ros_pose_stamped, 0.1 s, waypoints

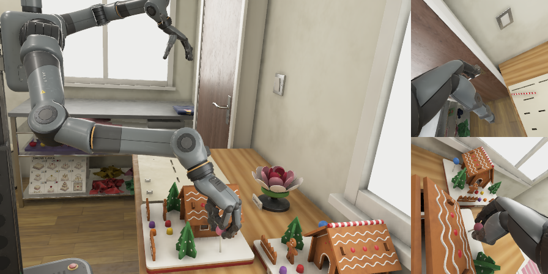R 407 -742 82, 0 1 -100, 53 -85 -1, 18, tips 17 28 124, 25 62 125, 6 62 124, -14 43 57. L 606 36 428, 0 0 -100, -100 0 0, 96, tips 17 13 122, 29 -106 123, 6 -107 125, -18 -107 121. Base. Camera 28 -1312 513, 46 84 -29, 88 -46 8
right_pose: {position: {x: 0.4073, y: -0.7417, z: 0.0823}, orientation: {x: -0.962, y: -0.273, z: 0.001, w: 0.005}}
right_gripper: {position: 0.0177}
right_thumb: {thumb_x: 0.0168, thumb_y: 0.0280, thumb_z: 0.1239}
right_index: {index_x: 0.0249, index_y: 0.0624, index_z: 0.1245}
right_middle: {middle_x: 0.0056, middle_y: 0.0620, middle_z: 0.1244}
right_ring: {ring_x: -0.0135, ring_y: 0.0427, ring_z: 0.0574}
left_pose: {position: {x: 0.6057, y: 0.0358, z: 0.4284}, orientation: {x: 0.707, y: -0.707, z: 0.000, w: 0.000}}
left_gripper: {position: 0.0960}
left_thumb: {thumb_x: 0.0169, thumb_y: 0.0126, thumb_z: 0.1220}
left_index: {index_x: 0.0291, index_y: -0.1060, index_z: 0.1235}
left_middle: {middle_x: 0.0056, middle_y: -0.1069, middle_z: 0.1246}
left_ring: {ring_x: -0.0180, ring_y: -0.1070, ring_z: 0.1210}
base: {forward: 0.0000, left: 0.0000, turn_left: 0.000}

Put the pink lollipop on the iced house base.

right_pose: {position: {x: 0.4082, y: -0.7420, z: 0.0814}, orientation: {x: -0.962, y: -0.273, z: 0.002, w: 0.011}}
right_gripper: {position: 0.0024}
right_thumb: {thumb_x: 0.0175, thumb_y: 0.0357, thumb_z: 0.1219}
right_index: {index_x: 0.0249, index_y: 0.0594, index_z: 0.1245}
right_middle: {middle_x: 0.0056, middle_y: 0.0585, middle_z: 0.1235}
right_ring: {ring_x: -0.0135, ring_y: 0.0428, ring_z: 0.0567}
left_pose: {position: {x: 0.6052, y: 0.0354, z: 0.4285}, orientation: {x: 0.707, y: -0.707, z: 0.000, w: 0.000}}
base: {forward: 0.0000, left: 0.0000, turn_left: 0.001}
